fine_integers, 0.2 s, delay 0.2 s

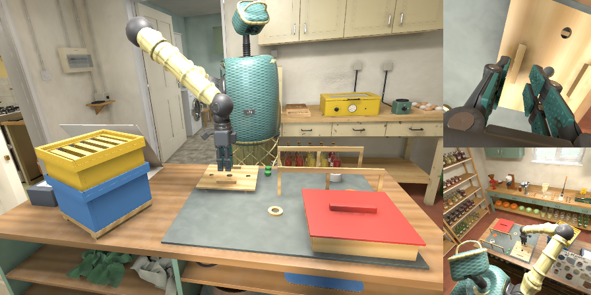R 647 -107 111, 0 -1 -100, -99 13 0, 30. Base. Camera 1518 -20 497, -94 -10 -34, -8 99 -7
64745,-10692,11092,20725,-23519,32,3050,0,0,0

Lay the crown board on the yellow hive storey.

64713,-10638,10167,20779,-23496,40,3050,6,7,3
